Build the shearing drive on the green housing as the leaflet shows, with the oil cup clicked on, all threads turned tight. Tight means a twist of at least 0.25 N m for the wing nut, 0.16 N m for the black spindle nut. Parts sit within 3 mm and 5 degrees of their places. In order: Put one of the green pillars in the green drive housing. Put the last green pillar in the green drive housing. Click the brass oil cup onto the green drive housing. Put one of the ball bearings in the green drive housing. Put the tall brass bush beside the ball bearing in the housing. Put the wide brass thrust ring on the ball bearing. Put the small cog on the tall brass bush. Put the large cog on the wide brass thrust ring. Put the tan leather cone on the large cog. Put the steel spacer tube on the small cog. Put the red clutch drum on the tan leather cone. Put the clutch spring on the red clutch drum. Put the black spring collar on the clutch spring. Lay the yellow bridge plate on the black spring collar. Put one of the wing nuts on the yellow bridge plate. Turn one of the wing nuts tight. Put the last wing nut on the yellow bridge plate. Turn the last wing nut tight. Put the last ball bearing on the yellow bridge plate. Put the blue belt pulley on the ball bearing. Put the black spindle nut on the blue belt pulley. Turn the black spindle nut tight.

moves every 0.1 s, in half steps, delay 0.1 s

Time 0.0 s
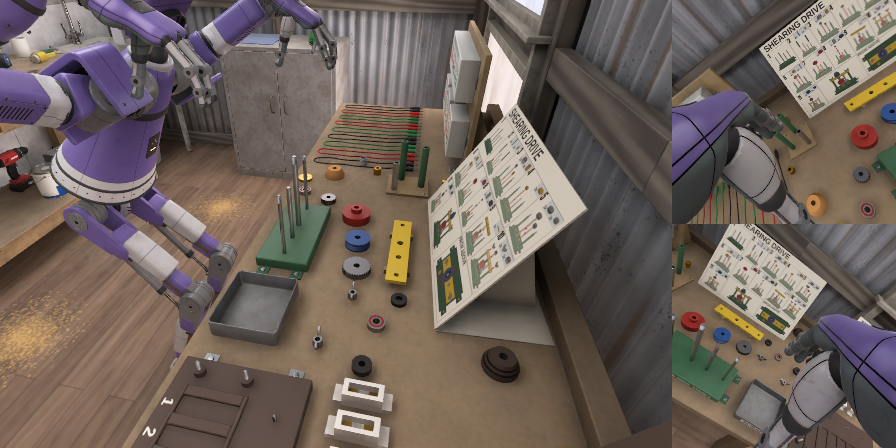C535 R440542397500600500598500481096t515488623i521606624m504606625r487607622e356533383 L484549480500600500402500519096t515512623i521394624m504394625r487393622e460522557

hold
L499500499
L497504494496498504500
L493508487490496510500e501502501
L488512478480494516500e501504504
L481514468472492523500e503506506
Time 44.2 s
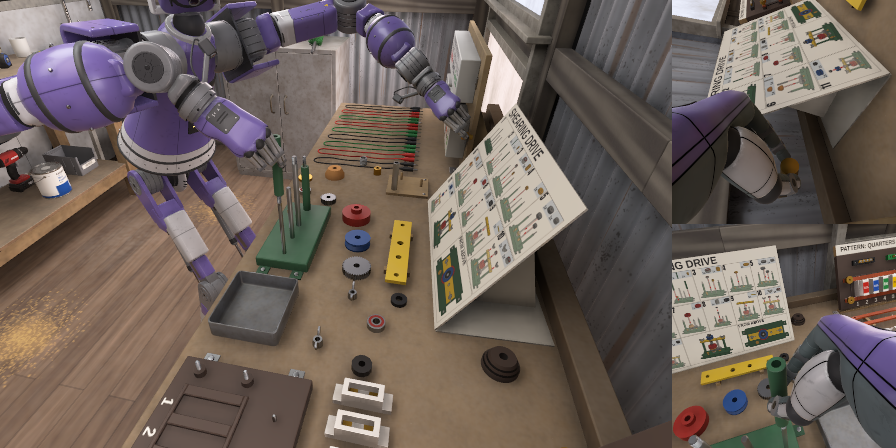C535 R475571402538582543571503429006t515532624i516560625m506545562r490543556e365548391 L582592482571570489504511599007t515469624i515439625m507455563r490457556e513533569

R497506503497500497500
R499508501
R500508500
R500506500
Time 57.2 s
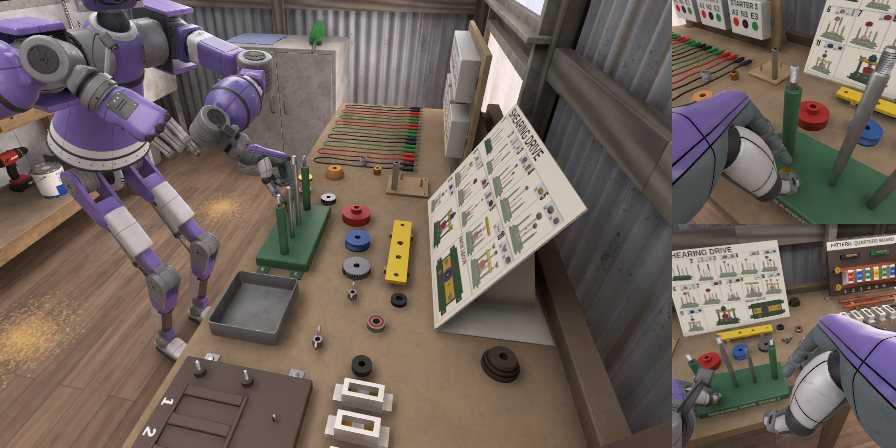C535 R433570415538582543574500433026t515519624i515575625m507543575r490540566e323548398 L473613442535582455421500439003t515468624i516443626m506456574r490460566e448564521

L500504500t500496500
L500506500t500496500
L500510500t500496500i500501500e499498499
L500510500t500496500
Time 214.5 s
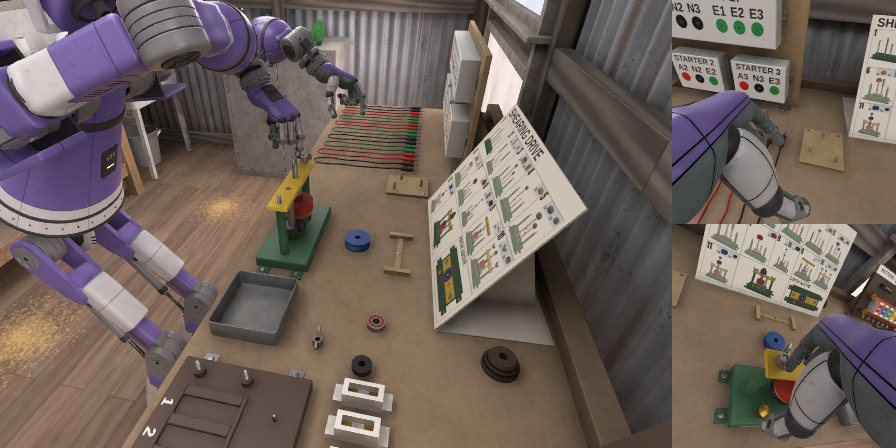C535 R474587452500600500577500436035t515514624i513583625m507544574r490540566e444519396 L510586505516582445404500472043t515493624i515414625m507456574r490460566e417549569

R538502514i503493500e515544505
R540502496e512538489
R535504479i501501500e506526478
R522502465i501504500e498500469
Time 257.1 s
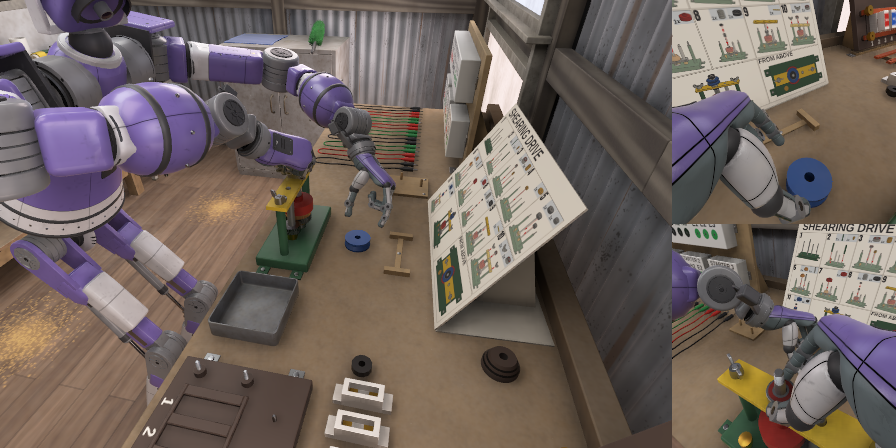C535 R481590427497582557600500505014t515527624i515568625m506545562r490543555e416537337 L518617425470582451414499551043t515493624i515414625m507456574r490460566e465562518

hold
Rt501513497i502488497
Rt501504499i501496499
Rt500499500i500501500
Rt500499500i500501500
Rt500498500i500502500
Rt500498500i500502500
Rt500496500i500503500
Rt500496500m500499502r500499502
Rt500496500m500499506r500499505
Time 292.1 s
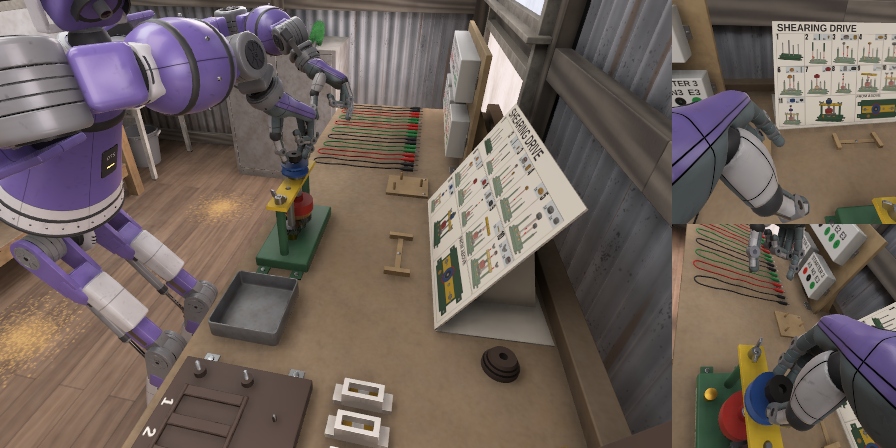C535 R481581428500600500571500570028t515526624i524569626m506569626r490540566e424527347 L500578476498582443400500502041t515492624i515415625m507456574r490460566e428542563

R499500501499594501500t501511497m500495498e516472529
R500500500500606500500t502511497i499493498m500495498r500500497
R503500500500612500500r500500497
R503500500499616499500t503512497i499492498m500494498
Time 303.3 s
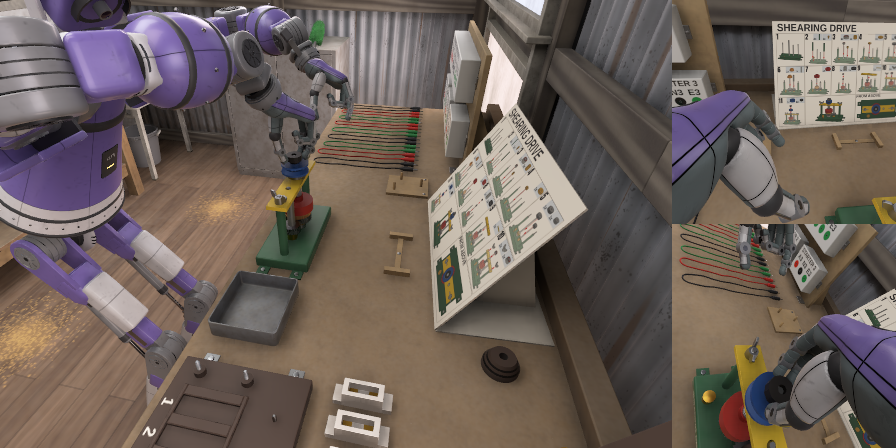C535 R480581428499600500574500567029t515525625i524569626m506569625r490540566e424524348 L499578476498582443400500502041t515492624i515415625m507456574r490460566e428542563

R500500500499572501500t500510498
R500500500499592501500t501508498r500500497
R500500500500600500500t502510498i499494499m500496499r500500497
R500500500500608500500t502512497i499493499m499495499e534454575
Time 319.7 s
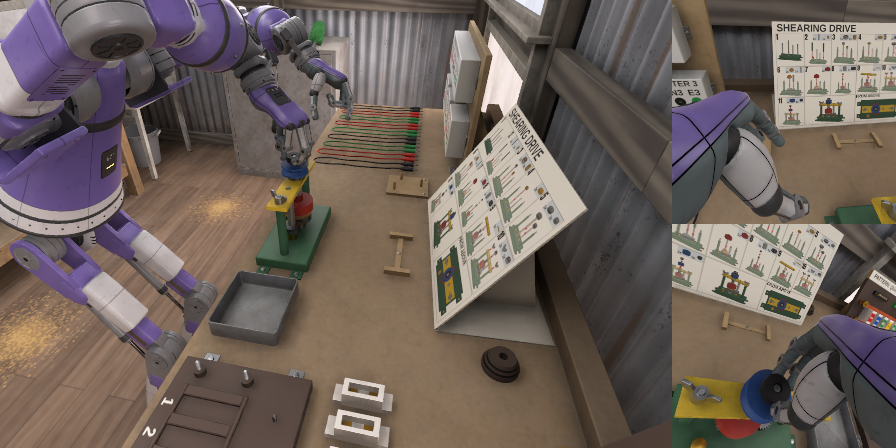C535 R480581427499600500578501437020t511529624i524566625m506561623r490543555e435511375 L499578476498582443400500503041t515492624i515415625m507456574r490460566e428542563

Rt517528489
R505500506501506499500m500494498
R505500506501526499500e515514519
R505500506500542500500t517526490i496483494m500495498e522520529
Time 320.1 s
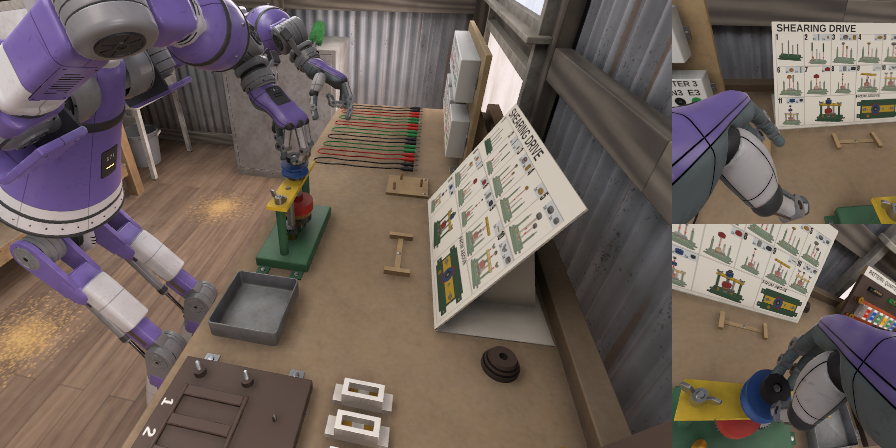C535 R480581427500600500576500436020t511529624i525566626m506561623r490543555e435511376 L499578476499582443400500503041t515492624i515415625m507456574r490460566e428542563

R505500506500532500500e516514523
R504500504500514500500t515525491i496484495
Rt515524491i497485495m500494498
hold
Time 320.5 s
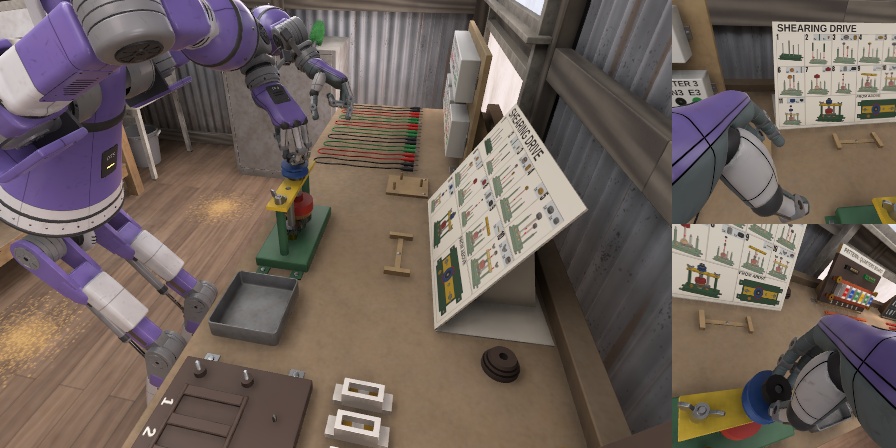C535 R480581428500600500563500422022t513528624i524566626m506563624r490543555e438513380 L499578476499582443400500502041t515492624i515415625m507456574r490460566e428542563

R504502502501512501500
R504502502501544501500t515525491i497484495
R504502502500570500500
R507500504500554500500t516527490m500494498
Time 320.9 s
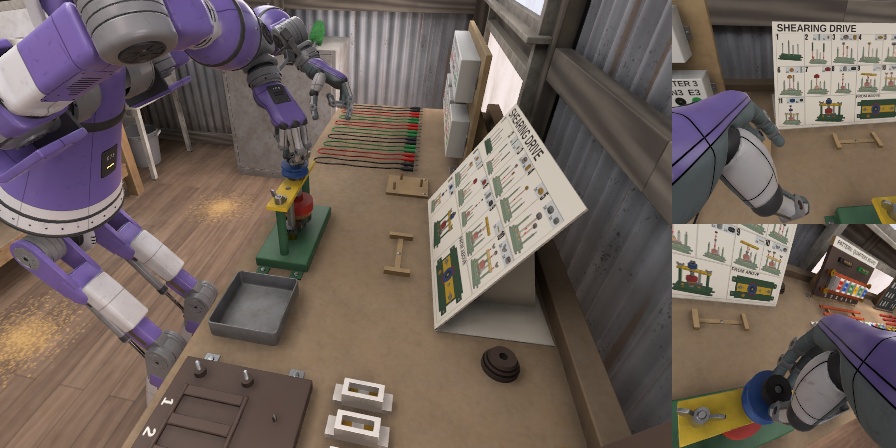C535 R480581427499600500553501415022t512528624i524566625m506562624r490543555e439514382 L499578476499582443400500502041t515492624i515415625m507456574r490460566e428542563

hold
R508500503t517525491m500497499
hold
Rt513517495i498489497m500498499
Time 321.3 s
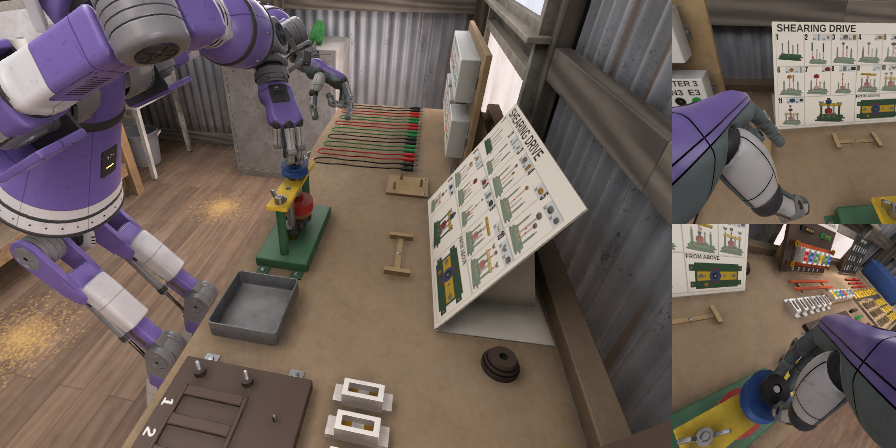C535 R479581427499600500532500405019t509529623i523566625m506561624r490543555e441515386 L499578476499582443400500503041t515492624i515415625m507456574r490460566e428542563

Rt504505499i500497499m500499499
Rt500499500i500501500m500501500
Rt501498500m500501500
Rt502498500i500502500m500502500
Rt503498500i500503500m500502500
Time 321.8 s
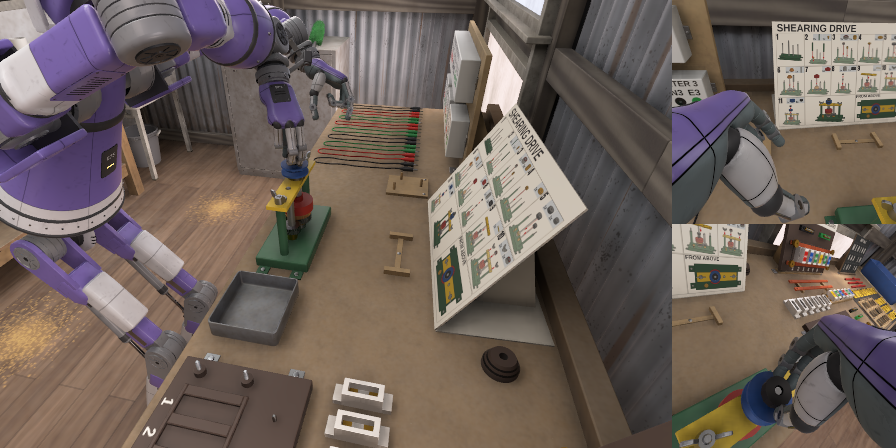C535 R480581427500600500532500405024t507526623i523567625m506562624r490543555e441515386 L499578476499582443400500502041t515492624i515415625m507456574r490460566e428542563

Rt504495500i500506500m500507500r500499502
Rt506491501i500508500m501513501r500499505
Rt507492501i500505500m501514501r500499506
Rt504496501m501507501r500499505
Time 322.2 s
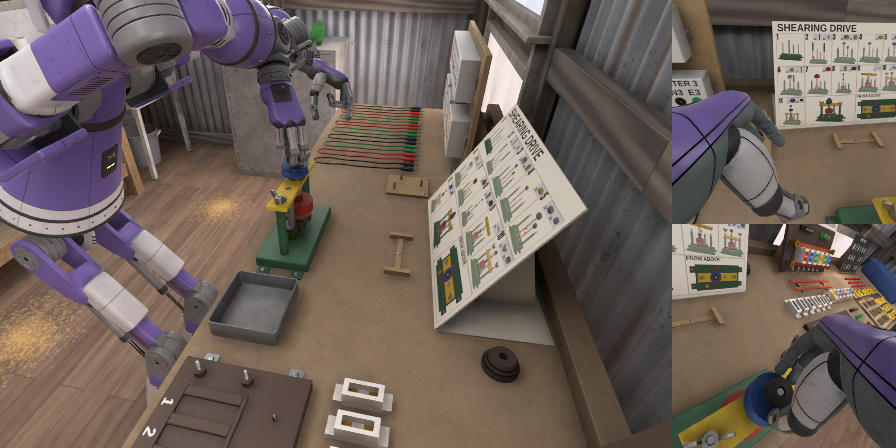C535 R481581428500600500532500405039t512519624i523574625m506572625r490542559e441515387 L500578476498582443400500502041t515492624i515415625m507456574r490460566e428542563

Rt502500500m500501500r500499505
Rm500498500r500499504
Rr500499503
hold
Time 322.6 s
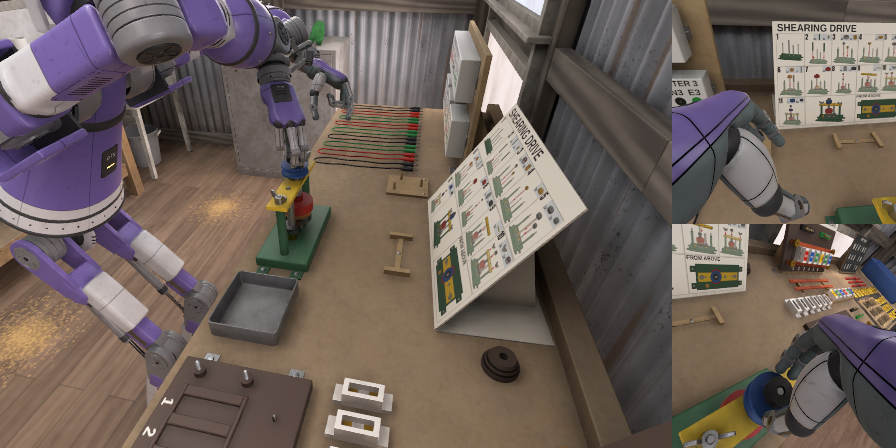C535 R480581428499600500532501405043t515518624i523575625m506576625r490541565e441515387 L500578476498582443400500502041t515492624i515415625m507456574r490460566e428542563

Rr500500501
hold
R500496500
R500484500
R500470497t500496500i500504500m500504500
R499458482500500497500t500491500i500509500m500509500
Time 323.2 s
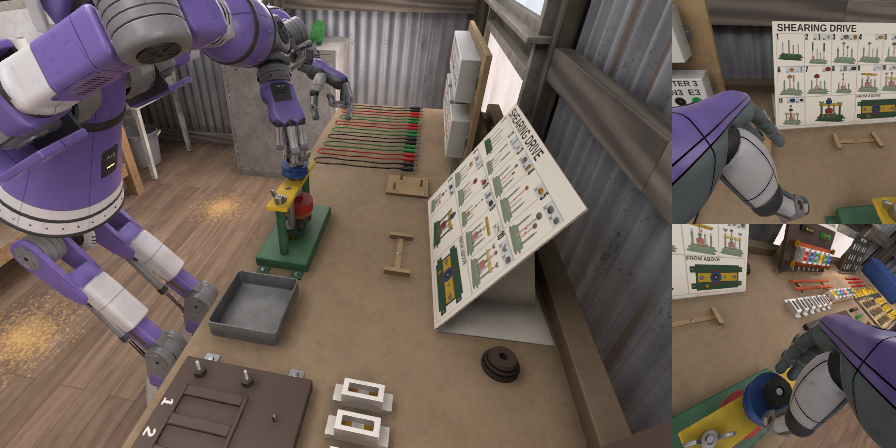C535 R480580428499600500532501405043t515518624i523575625m506576625r490540566e441515387 L500578476498582443400500502041t515492624i515415625m507456574r490460566e428542563

R499454460502498496500t500492500
R497468429503496494500
R496482405506496492500e456486407
R494490394505496490500
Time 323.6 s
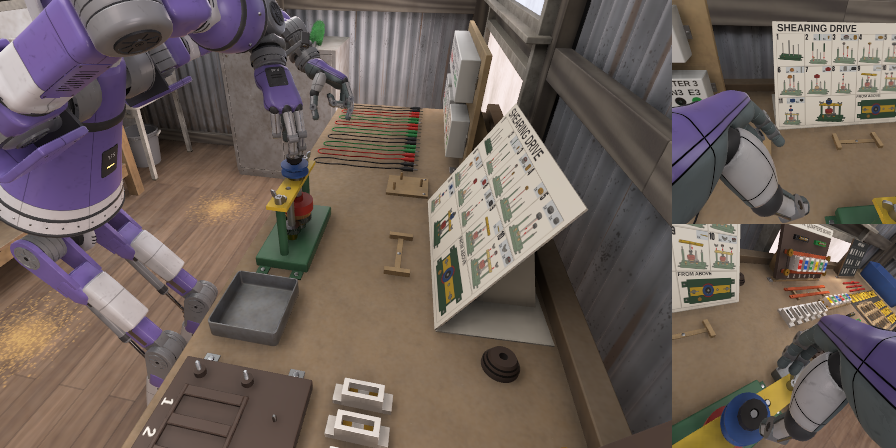C535 R480572420502600502533501406059t515510624i523583626m506584625r490540566e436511378 L500578476498582443400500503041t515492624i515415625m507456574r490460566e428542563

R495490395505494490500
R495490398505494490500
R495490395505496490500
R495492398505496490500
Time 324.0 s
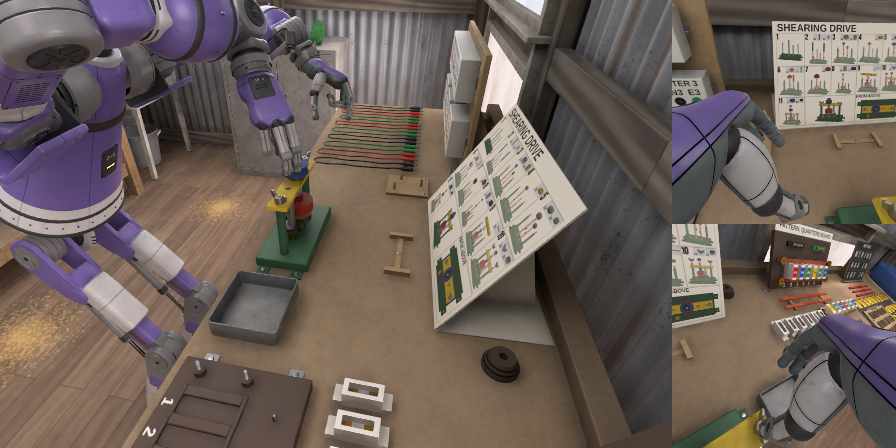C535 R480570398509599506537502407060t515510624i523584625m506584625r490540566e425511357 L500578476498582443400500503041t515492624i515415625m507456574r490460566e428542563

R495492404503496492500e432520427
R497494426503496494500e444514449
R499496455502498496500
R499498479
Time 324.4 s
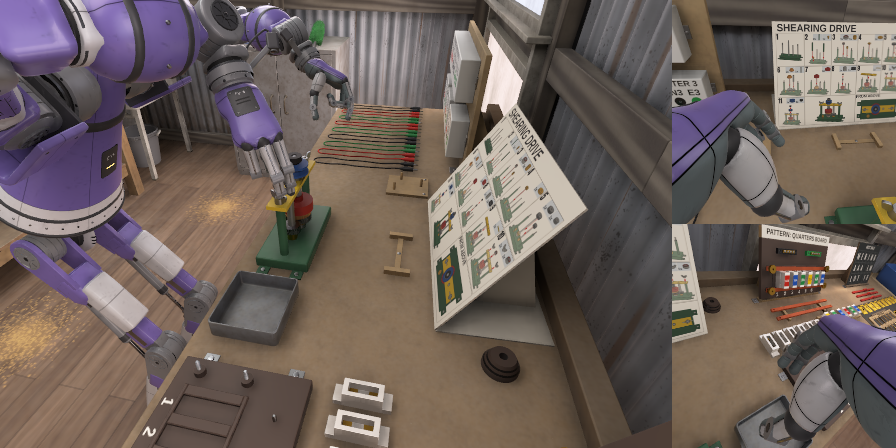C535 R479568379515598509540503408060t515510624i523584625m506584625r490540566e411515342 L499578476498582443400500503041t515492624i515415625m507456574r490460566e428542563

hold
hold
hold
hold
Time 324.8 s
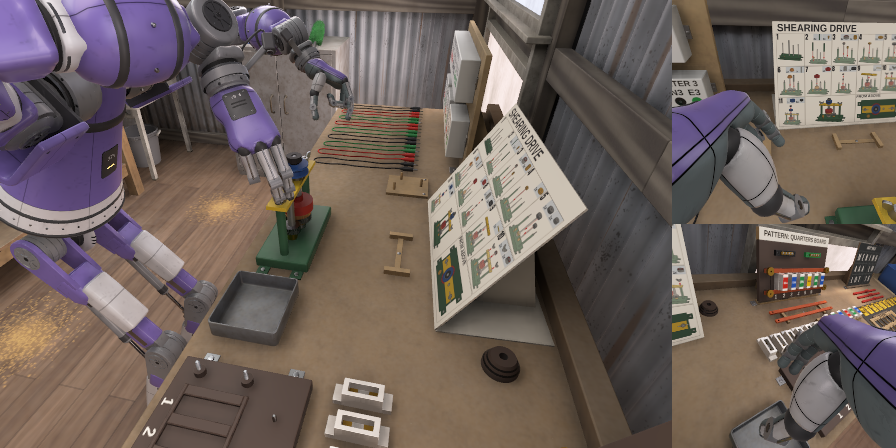C535 R479568377516598510540503408060t515510624i523584625m506584625r490540566e409516340 L500578476498582443400500502041t515492624i515415625m507456574r490460566e428542563

hold
hold
hold
hold
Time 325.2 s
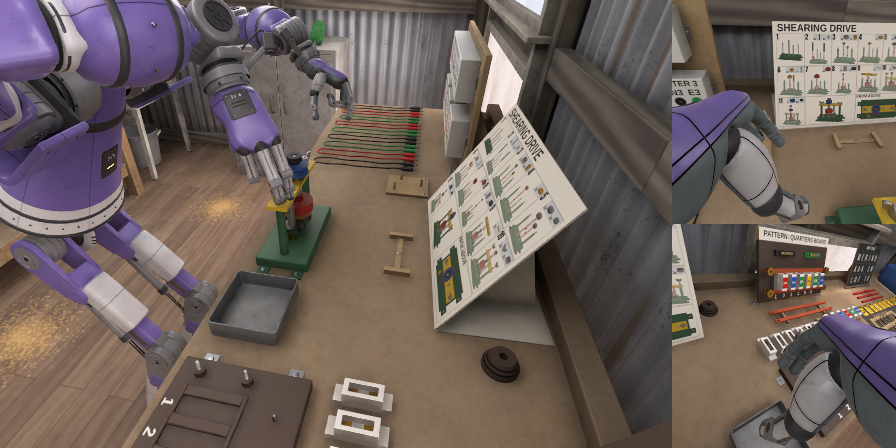C535 R479568377516598510540503408060t515510624i523584625m506584625r490540566e409516340 L500578476498582443400500502041t515492624i515415625m507456574r490460566e428542563

hold
hold
hold
hold
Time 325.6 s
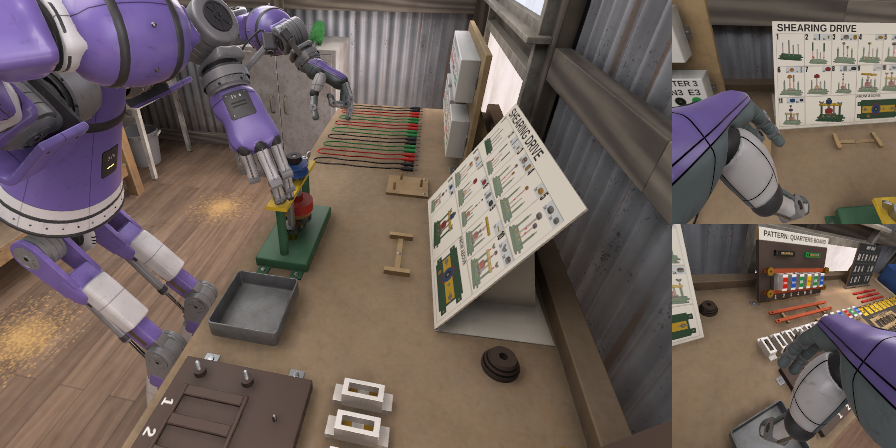C535 R479568377516598510540503408060t515510624i523584625m506584625r490540566e409516340 L500578476498582443400500502041t515492624i515415625m507456574r490460566e428542563

done
